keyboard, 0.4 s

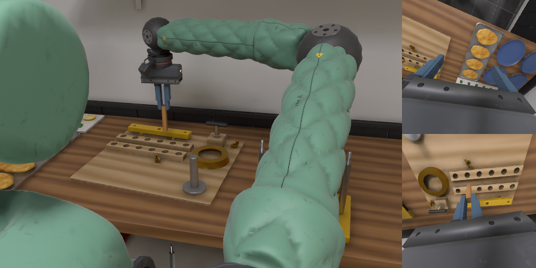R -120 415 1069, 0 100 1, -98 0 20, 11. L -493 266 936, 0 100 0, -99 0 15, 110. Camera 582, -1 43 90, 100 2 0

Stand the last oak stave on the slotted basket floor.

R> d92 r18 s56 q5 x11 L> d1
